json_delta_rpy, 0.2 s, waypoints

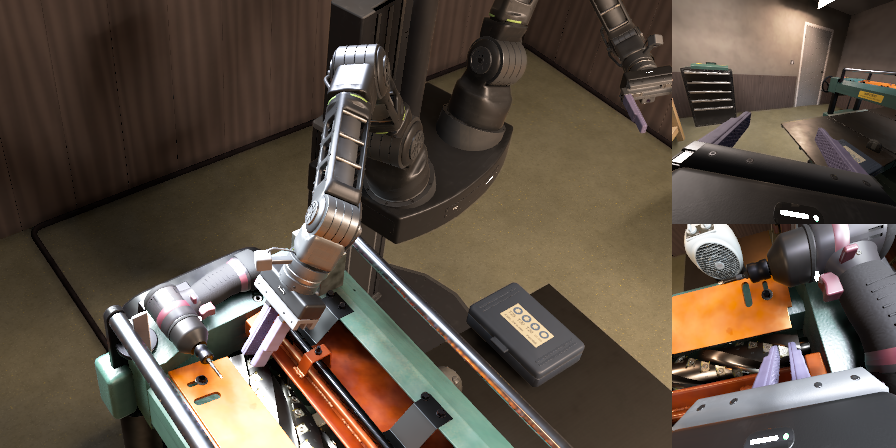R 239 -783 115, -13 -49 -86, -97 24 0, 17. L 456 275 127, 76 -63 -14, -65 -75 -15, 110. Camera 858 -1438 1269, -43 58 -69, 76 64 7

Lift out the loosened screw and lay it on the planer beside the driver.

{"right": {"position": {"x": -0.7, "y": -2.4, "z": -4.8}, "rotation": {"roll": -0.1, "pitch": 0.0, "yaw": 0.0}}, "left": {"position": {"x": 0.0, "y": 0.1, "z": 0.1}}}
